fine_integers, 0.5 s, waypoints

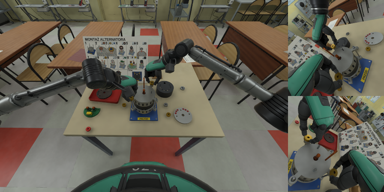R 499 -42 989, 0 0 -100, 42 91 0, 9, tips 16 30 124, 16 63 126, 6 45 62, -10 42 56, -22 42 51. L 400 59 990, -1 -1 -100, -82 57 0, 9, tips 15 -30 124, 16 -63 125, 7 -45 63, -10 -42 56, -22 -42 51. Base. Head 0 48. Camera 105 0 1365, 62 0 -78, 0 -100 0
49920,-4197,98948,6746,30657,38,896,1587,2983,12418,1597,6285,12591,642,4474,6247,-986,4199,5598,-2179,4191,5071,39979,5885,99045,14504,-27780,32,906,1522,-2986,12419,1606,-6296,12485,653,-4489,6288,-1010,-4217,5609,-2205,-4196,5075,0,0,0,-16,8367

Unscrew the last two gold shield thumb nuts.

49832,-4203,99266,6743,30647,42,1469,1594,2521,12439,1585,6677,12620,642,4476,6352,-987,4198,5701,-2127,4150,5105,39924,5849,99318,14508,-27790,28,1511,1483,-2534,12439,1610,-6763,12528,652,-4441,6312,-982,-4078,5641,-2185,-4044,5119,10,-2,2,-14,8367
